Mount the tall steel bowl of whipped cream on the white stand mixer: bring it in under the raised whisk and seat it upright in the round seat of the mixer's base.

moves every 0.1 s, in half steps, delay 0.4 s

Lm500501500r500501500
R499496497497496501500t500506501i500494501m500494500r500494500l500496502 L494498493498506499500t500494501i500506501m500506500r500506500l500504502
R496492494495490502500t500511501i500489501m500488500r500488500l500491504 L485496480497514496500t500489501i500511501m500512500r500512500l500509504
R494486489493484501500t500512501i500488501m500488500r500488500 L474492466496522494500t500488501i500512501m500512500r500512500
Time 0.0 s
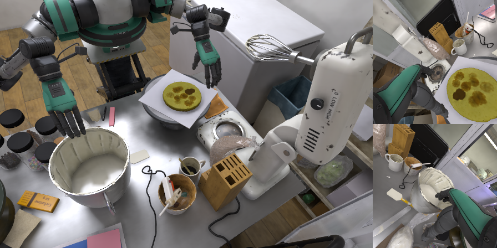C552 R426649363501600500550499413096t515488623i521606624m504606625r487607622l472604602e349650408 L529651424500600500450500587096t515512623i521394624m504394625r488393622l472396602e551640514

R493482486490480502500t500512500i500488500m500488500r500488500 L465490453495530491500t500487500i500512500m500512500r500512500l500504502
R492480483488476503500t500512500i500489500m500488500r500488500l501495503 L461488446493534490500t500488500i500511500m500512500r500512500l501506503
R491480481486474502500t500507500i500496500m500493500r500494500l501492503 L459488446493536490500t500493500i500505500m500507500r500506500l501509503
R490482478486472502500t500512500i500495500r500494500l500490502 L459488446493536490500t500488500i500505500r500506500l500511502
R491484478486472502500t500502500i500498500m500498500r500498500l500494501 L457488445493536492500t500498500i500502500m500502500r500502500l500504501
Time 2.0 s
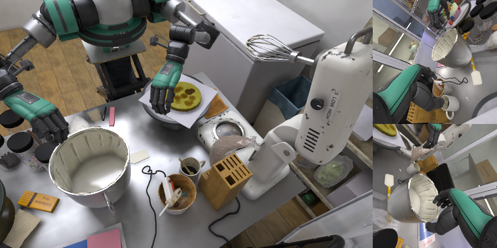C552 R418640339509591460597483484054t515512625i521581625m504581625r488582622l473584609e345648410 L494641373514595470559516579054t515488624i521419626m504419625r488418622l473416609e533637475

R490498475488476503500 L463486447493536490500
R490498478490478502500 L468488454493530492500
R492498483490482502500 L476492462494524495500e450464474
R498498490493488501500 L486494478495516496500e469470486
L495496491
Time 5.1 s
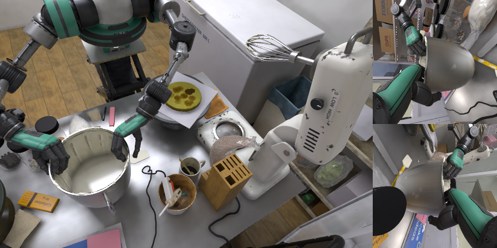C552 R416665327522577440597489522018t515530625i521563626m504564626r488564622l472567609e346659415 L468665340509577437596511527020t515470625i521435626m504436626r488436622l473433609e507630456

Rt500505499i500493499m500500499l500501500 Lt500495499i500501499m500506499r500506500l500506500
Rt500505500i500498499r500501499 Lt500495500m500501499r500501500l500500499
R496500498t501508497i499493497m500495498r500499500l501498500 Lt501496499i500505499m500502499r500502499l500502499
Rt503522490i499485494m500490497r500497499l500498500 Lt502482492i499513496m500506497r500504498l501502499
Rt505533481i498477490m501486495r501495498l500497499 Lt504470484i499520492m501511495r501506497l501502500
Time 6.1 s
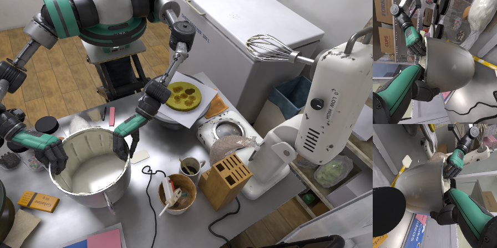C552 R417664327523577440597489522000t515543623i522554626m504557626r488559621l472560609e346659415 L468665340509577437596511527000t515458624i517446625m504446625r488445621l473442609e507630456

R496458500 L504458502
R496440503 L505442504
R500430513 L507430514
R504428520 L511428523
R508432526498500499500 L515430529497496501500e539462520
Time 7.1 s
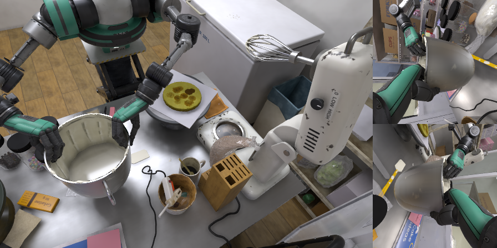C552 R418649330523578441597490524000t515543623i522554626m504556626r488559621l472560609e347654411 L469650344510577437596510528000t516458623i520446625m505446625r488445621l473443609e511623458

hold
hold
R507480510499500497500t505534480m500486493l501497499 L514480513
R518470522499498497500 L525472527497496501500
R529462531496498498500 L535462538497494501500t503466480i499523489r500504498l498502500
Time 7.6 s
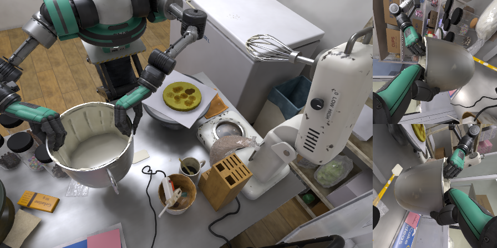C552 R420643334523578441597490524000t515543623i522554626m504556626r488559621l472560609e347651410 L471644348510578438595510529000t516458623i520446625m505446625r488445621l473443609e517619461

R534458536496498498500 L540460546497494501500
R541454539497496496500 L546454553497492501500e553476547
R548450544497496496500 L552450558497492501500e554470554
R556446551498496499500 L560444566497492501500i498523488r500504499l499503500
R559440554496494498500 L562440571497490501500
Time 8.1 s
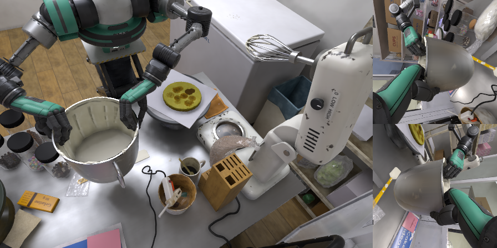C552 R425640338524578442596490526000t515542623i521553626m502556626r488558621l472560609e348651409 L475640353512577438595510531000t516458623i521446626m505446625r488445621l472443609e522617465

R561442558497494496500 L564440574497490501500
R562444556497494496500 L565444573498490499500l499504499e546482572
R567452556497494496500m503486492r500497499l500498500e543482478 L570452573498490499500e542484575
R572464554499492497500 L573464574499490502500e540494579
R575472553499492497500 L576470573497488501500
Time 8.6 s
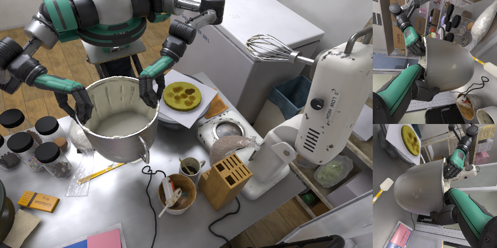C552 R440629350528577443594490533000t515543623i521553626m502556626r488558621l472560609e355649405 L489630368516577438593510537000t516458623i522446626m505446625r488445622l472444610e535612478

R576480554499492497500 L578478574497488501500
R579482553497492496500 L579482572499488502500
R580484551499492497500 L579482572499488502500
R580484551499492497500 L577484571497488501500e518508579
R581484549499492497500 L577482571497488501500e513506577
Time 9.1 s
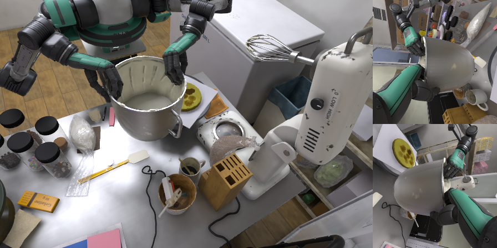C552 R459622363533577445591490540000t515543623i522553626m503556626r488559621l472560609e368645399 L507622386522576439589510544000t516458623i522446626m505446625r487445622l472444610e546610497

R582486547499490497500 L578484570499488502500e509510575
R583488545499490497500 L579486568498486499500t501466480r501505498l500504499e504512571
R583490544497490496500t505533481m502485492l501497499 L579488566498486499500e501514569
R587490541497490496500 L579488566497486501500e500514566
R588492539499488497500 L579490563497484501500
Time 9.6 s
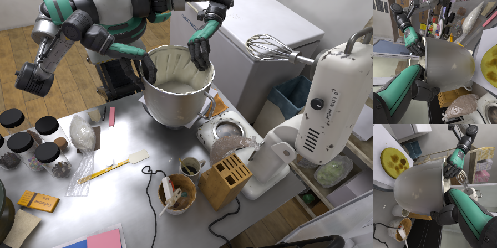C552 R484620377539577449586490549000t515543623i522553626m503556626r488559621l472560609e387642397 L528621405527576442584510553000t516458624i522447626m505446625r487445622l472444610e552614520

R589492537499488497500 L580490560497484501500
R593494528499488497500 L584492552497484501500
R596498516499488497500 L585496540497484501500
R594504498500488496500 L586502520498486499500
R588508482500490496500 L584508500498488499500
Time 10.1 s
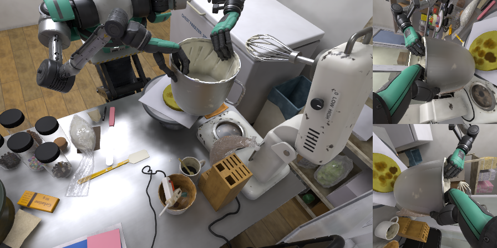C552 R508621388544577454580490559000t516542623i522553626m506556626r488559621l473559609e406638399 L549621420534576445578510562000t516458624i522447626m505446625r488445622l473444610e551618536

R572514463 L570512478
R553518452 L555516462
R537518453e527472517 L541516460e504494462
R526518459e518470513 L532516464
R521518465e516472512 L527514471
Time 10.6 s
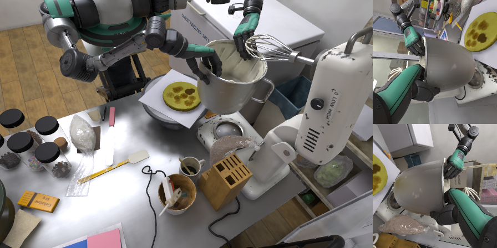C552 R532625387548577459574489567000t516542623i522553626m506556626r488558621l473559609e424631407 L570626422539577449571510569000t516458624i522447625m505446625r488445622l473444610e551620537

R516518470e515476511 L523518475
R512524475e511486510 L518522480496496500500
R508522477e506488507 L514522484t501466481i497523488m500510495r500504499l499505499
R503520484e503494504 L511518492
R499518488e498500499 L506516496
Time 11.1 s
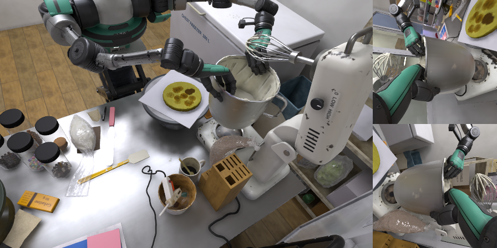C552 R540632377549577459574489567000t516542623i522553626m506556626r488558621l473559609e429625411 L578633413539577449571509569000t516458624i522447625m505446625r488446622l473444610e552619529

R497516492e493506497 L504514500
R496514494499502497500e490506493 L501512503
R495506496e492508494 L500502504
Re494504495
hold
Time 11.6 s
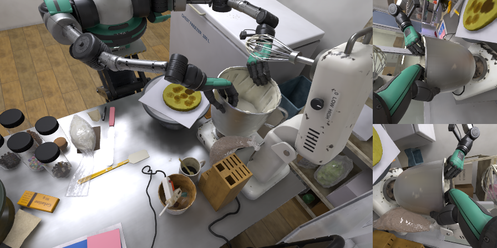C552 R543641373549577459574489567000t516542623i522553626m506556626r488558621l473559609e432623413 L581642409539577449571510570000t516458624i522447625m504446625r488445622l472444610e553622525

hold
Lt500466481m501509495r501505498l500506498
L502488505
R496496500497502496500 L503494508496498498500
R494506504496502494500 L501502512495498497500
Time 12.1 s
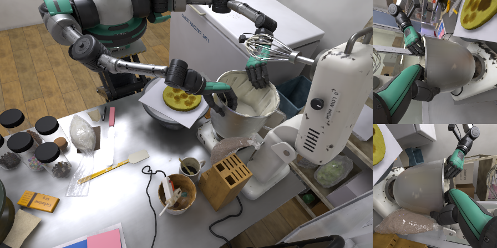C552 R543644373549577459574489567000t516542623i522553626m506556626r488558621l473559609e431624413 L581644409540577449571510570000t516458624i522447625m504446625r488446622l472444610e553623525

R494514504e477518483 L501508512
R495516502e481510489 L502512510
R496514500t503533482i497478489r500496499 L503512508496498500500
R495516497499502497500 L501514507
R495516497 L502512505
R493516497 L500512504
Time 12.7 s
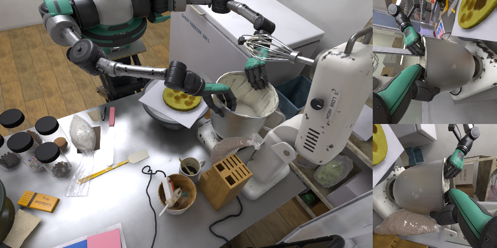C552 R543647374550576458573489567000t516542623i522553626m506556626r488559621l473559609e429627411 L581647409540576449571509569000t516458624i522447625m505446625r488446622l472445610e553624527

R493512497 L500508504
R493508497 L500504504
L502500505
R498502495
hold
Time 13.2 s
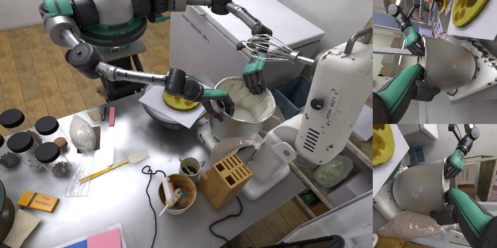C552 R544653374550575457573489567000t516542624i523553626m506556626r487558621l473559609e428630410 L581654410541575448572509569000t516458624i522447625m505446625r488446622l472445610e553625528

Rt504533482m499485491r501495498l501498499 L505500503t500466481i497523488m500508496l501506498
Rt503525488i497484493m499488494r501496499 Lt499474487i498518491m500506497r500503499l501504499
Rt501509497i499494498m501496498r500499500l500499500 Lt499491497i499506498m500502499r500501500l500501500
Rt501500500i501501500m503500500r500501500l500501500 Lt500501500i501500500m500499500r500499500l500499500
Rt500499500i501501500m501501500r500502500l500502500 Lt500501500i501499500m500499500r500499500l500498500
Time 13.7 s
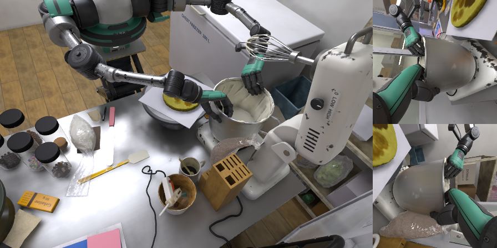C552 R543654375551575457573488567000t515542624i523553626m506556625r487558621l473559609e427632410 L581655410541575448572509569000t516459624i522447625m505446625r488446622l472445610e553626528

Rt500498500i500501500m501502500r500502500l500502500 Lt500502500i501499500m500499500r500498500l500499499
Rt500498500i500502500m501502500r500502500l500503500 Lt500502500i500498500m500498500r500498500l501499499
Rt500494500i500507500m501505500r500506500l500505500 Lt500506500i500494499m500495499r500495500l500497499
Rt500489500i500516500m500511499r500510500l500510500 Lt500511500i500488499m500488499r501492499l497486499
Rt500489500i499512498m499511499r500509500 Lt499510500i500486499m500490500r500490499l498486499
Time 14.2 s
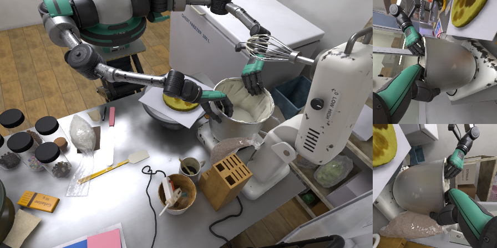C552 R543654374551575457574488567001t515540624i523556626m505558626r488560622l473561609e427632410 L581655410541575447571510570001t516461624i522445626m505444626r488444622l473442610e553626529

Ri499505499m498505500r500504500l500504500 Lt499507500i499492499m499494500l500491500
Rt500496500i499499499m498499500r500499500l500499500 Li499499500l501499500
Ri499498500r500497500
Li500502501l500502500
hold
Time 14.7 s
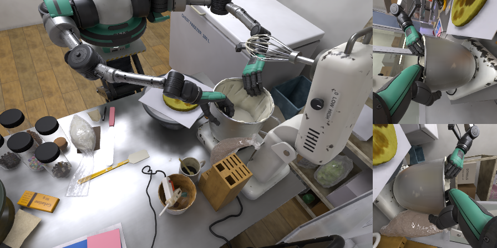C552 R543655374551575457574488566025t515529624i522569625m505570625r487570622l473571609e427632409 L582655410541575448571510570024t515471624i522431625m505433625r488434621l472429609e553626529

hold
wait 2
R497498501 Lr500501500
L499496502
hold
hold
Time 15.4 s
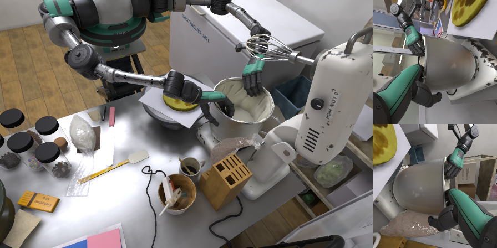C552 R543655374551575457574488566026t515527624i521568625m504567625r488568622l473570609e427632409 L582655410541575447571510570026t515473624i521433625m504433625r488432621l473430609e553626529

hold
R498478504t500496500i500503500m500504500r500504500l500504500 L497482501t500504500i500497500m500497500r500496500l500497500
R497454505t500490500i500509500m500509500r500509500l500509500 L496462503t500509500i500491500m500491500r500491500l500491500
R497430507t500486500i500514500m500514500r500512500l500511500 L495440506t500514500i500486500m500486500r500488500l500486500
R490420511t500487500i500513500m500513500r500513500l500511500 L495430511t500514500i500487500m500487500r500487500l500487500
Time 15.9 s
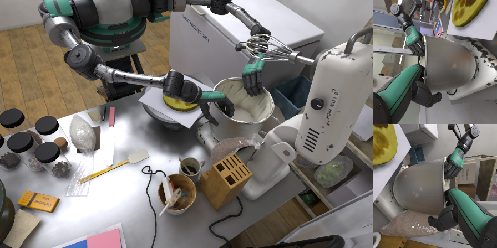C552 R543654374551575457574488566026t515527624i521568625m504567625r488568622l473570609e427632409 L582654411541575447571510570026t515473624i521433625m504433625r488433621l473430609e553626529

R471426520 L494426522
R449444529e435488460 L493436539
R427468539l500503500 L491456562
R416482547 L491476580
R414492548 L493488585
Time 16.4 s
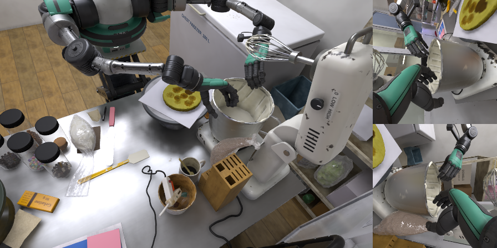C552 R541640376551575457574488566055t515512624i521582625m504582625r487582622l473583609e427626409 L581642412541575447571510570056t515488624i521418626m504418625r488418622l473415609e553624529

R419494546 L493492581
R432496537 L495494566
R447496528 L494494550
R471498515e469496494 L496496527
hold
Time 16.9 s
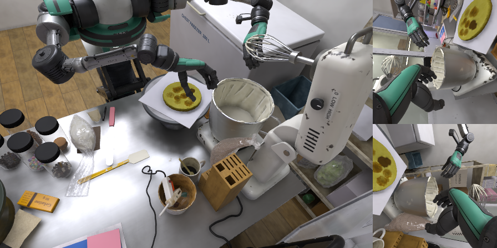C552 R522633386551574456574488566059t515510624i521584625m504584625r487585622l473587609e405627398 L579633430541574447571510570060t515491624i521416626m504416625r488416621l473413609e550623542

L502500501
hold
L500500500
hold
hold
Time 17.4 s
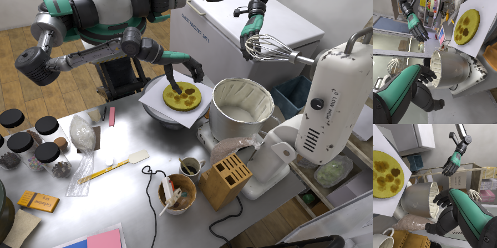C552 R512632391551574457574488566059t515510624i521584625m504584625r487585622l473587609e394628396 L578632439541574447571510570060t515491624i521416626m504416625r488416621l473413609e547624552

hold
hold
hold
hold
hold
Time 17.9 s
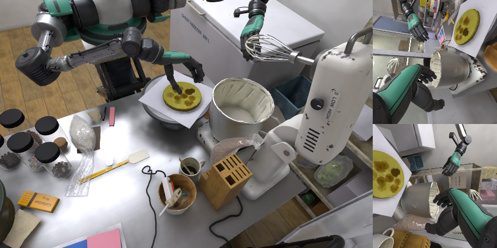C552 R513632391551575457574488567059t515510624i521584625m504584625r487585622l473587609e394627396 L578633439541575448571510570060t515491624i521416626m504416625r488416621l473413609e547624552

hold
hold
hold
hold
hold
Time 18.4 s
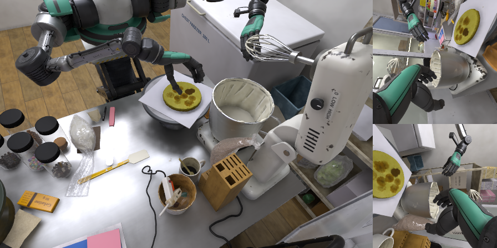C552 R513632391551575457574488567059t515510624i521584625m504584625r487585622l473587609e394627396 L578633439541575448571510570060t515491624i521416626m504416625r488416621l473413609e547624552

done
